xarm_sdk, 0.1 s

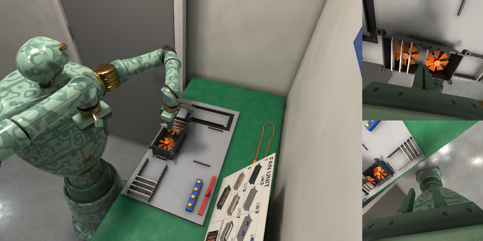R 312 30 293, 0 1 -100, -4 -100 -1, 40. L 353 339 119, -8 -3 -100, 32 -95 1, 2. Camera 887 -198 918, -46 53 -71, 76 65 -1
right.set_servo_cartesian([312.2, 29.9, 292.6, -179.5, -0.2, -2.5])
right.set_gripper_position(308)
left.set_servo_cartesian([353.0, 338.6, 118.7, 179.6, 4.8, 18.7])
left.set_gripper_position(18)

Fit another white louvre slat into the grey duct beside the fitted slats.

right.set_servo_cartesian([312.3, 29.6, 292.6, -179.5, -0.2, -2.5])
left.set_servo_cartesian([349.4, 352.3, 110.2, 179.9, 4.9, 18.7])
left.set_gripper_position(3)
